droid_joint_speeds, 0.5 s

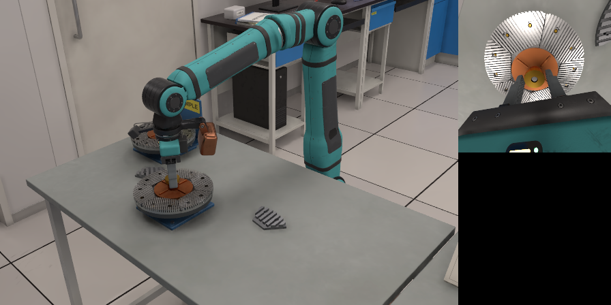R joints 15 1 102 0 77 -149, 638 -157 92, 0 -1 -100, -72 -69 1, 44. Camera 1467 632 753, -72 -52 -46, -57 82 -4

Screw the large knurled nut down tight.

[0.00, 0.00, 0.00, 0.00, 0.00, 0.20, 0.77]
